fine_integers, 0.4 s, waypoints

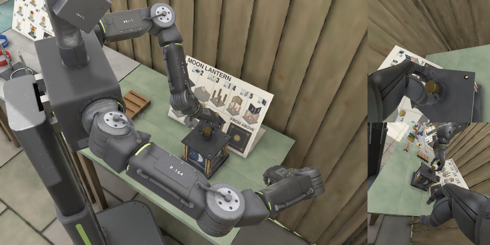R 504 -362 1054, 0 0 -100, -3 100 0, 18, tips 12 17 105, 13 61 105, 5 36 62, -8 33 55, -18 33 50. L 453 -29 993, 0 -1 -100, -98 21 0, 34, tips 13 -15 105, 20 -62 106, 6 -63 105, -8 -34 55, -18 -33 50. Base. Camera 18 -743 2020, 27 59 -76, 91 -41 1
50361,-36176,105436,-487,31401,67,1849,1247,1745,10459,1277,6086,10523,546,3622,6244,-836,3326,5495,-1810,3300,5018,45250,-2891,99305,19714,-24396,111,3448,1253,-1535,10464,2040,-6234,10575,564,-6252,10528,-840,-3433,5496,-1812,-3306,4968,0,0,0

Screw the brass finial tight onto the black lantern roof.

50378,-36299,105373,-483,31403,58,1834,1259,1730,10459,1271,6102,10525,543,3617,6202,-839,3326,5494,-1787,3302,5032,45125,-2843,99249,26545,-16769,104,1095,1315,-1891,10468,1974,-5797,10532,565,-5394,10531,-842,-3434,5497,-1747,-3312,4893,-2,-1,1
